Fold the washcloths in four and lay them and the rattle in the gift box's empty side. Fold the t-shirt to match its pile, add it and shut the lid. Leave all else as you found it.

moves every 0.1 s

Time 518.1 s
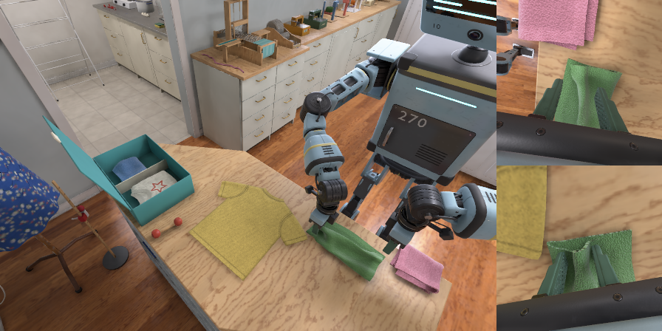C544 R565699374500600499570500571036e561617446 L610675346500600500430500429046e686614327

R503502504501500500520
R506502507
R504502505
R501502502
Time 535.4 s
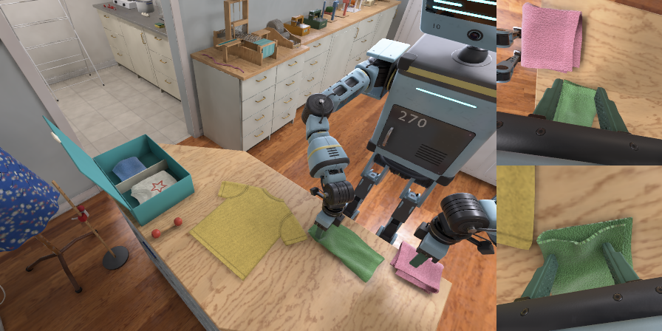C544 R570699372500600499570500572072e562617444 L620667332500600500430500429046e698610322

R505502505
hold
R501502501501500500500
hold
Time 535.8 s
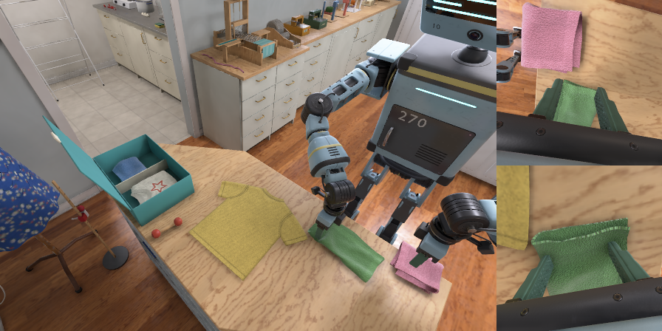C544 R571699373500600500570500572079e562617444 L620667332500600500430500429046e698610322

hold
hold
R500493501500500500526
R500484501
R502481499500495500500
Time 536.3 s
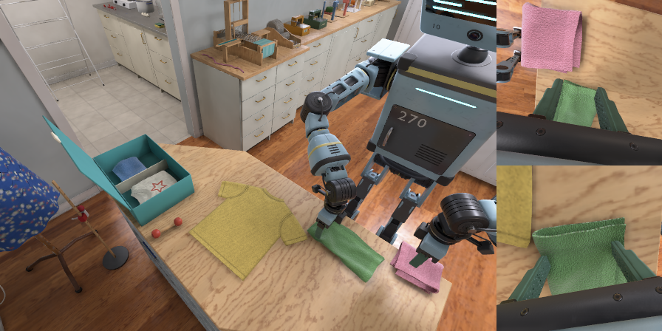C544 R570697373500600500570500572088e561615445 L620667332500600500430500429046e698610322

R504484496500490500500
R505489494500486500500
R507495494500484500500
R507497494500483500500e505496493
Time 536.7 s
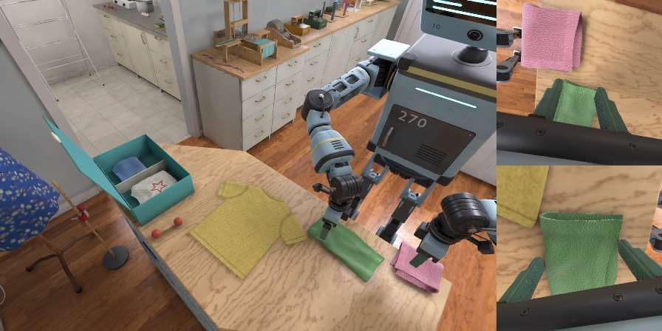C544 R573691371500600500554500584105e561613443 L620667332500600500430500429046e698610322

R506497494500482500500e505496493
R506497494500482500500e505498493
R507498494500483499500e504500493
R506497494500483500500
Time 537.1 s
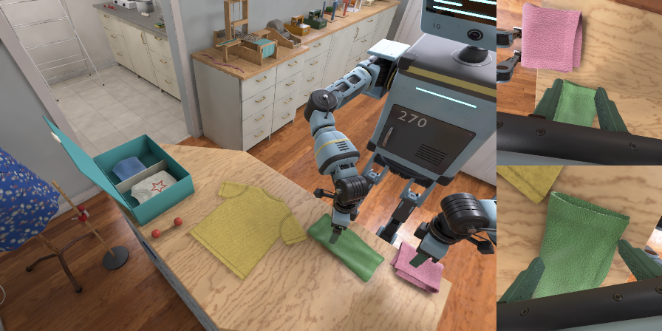C544 R576689368500600500530500596105e563612441 L620667332500600500430500429046e698610322

R506497494500483500500
R507497493500483500500
R507498494500483500500
R506501495500483500500
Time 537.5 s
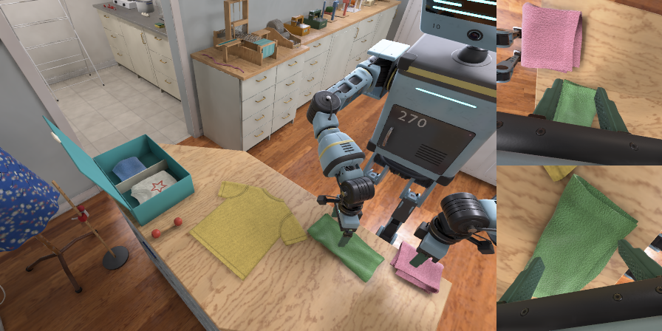C544 R579688365500600500503500600105e566612438 L620667332500600500430500429046e698610322

R505503495500483500500
R505504495500483500500
R505504495500483500500
R506504495500482500500
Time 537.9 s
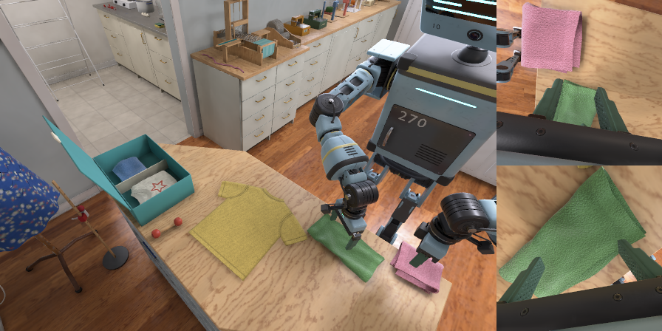C544 R581690363500600500476500597105e568613436 L620667332500600500430500429046e698610322

R506505494500482500500e506500494
R505505494500483500500e506500494
R505504495500483500500e506502495
R505504495500483500500
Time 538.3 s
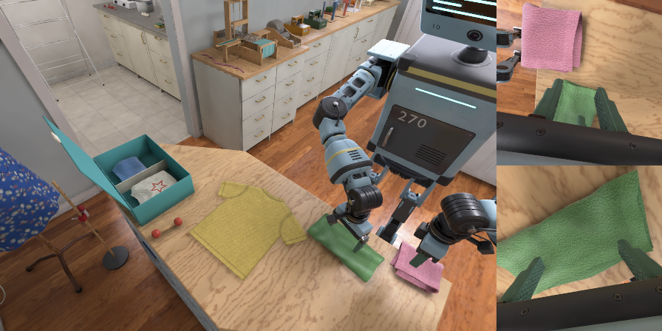C544 R583691360500600500451500587105e571614433 L620667332500600500430500429046e698610322

R505504495500483500500
R505503496500487500500
R503502497500491500500
R501501498500495500500
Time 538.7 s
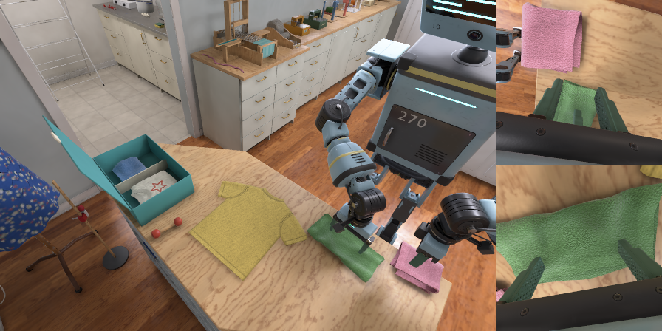C544 R585693359500600500434500575105e573615431 L620667332500600500430500429046e698610322

hold
R500500500
hold
hold
R500503500
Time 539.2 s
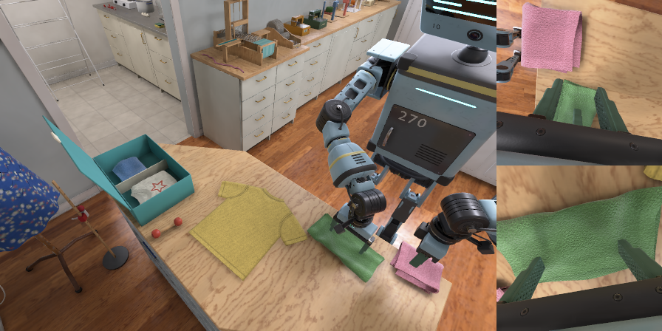C544 R585693358500600500433500574105e573616431 L620667332500600500430500429046e698610322

R500507500
R500511500
R500513500
R500511500
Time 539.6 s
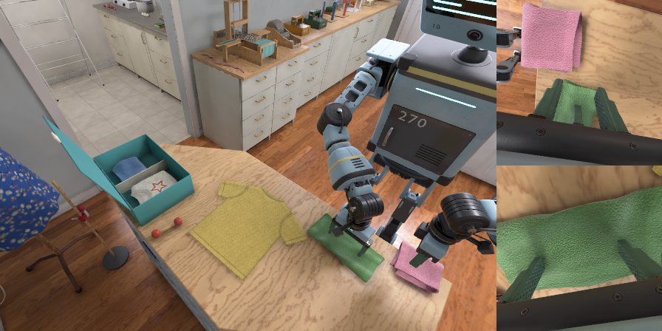C544 R585698358500600500433500574105e574618430 L620667332500600500430500429046e698610322

R500508501
hold
hold
hold
R500502501500502500500
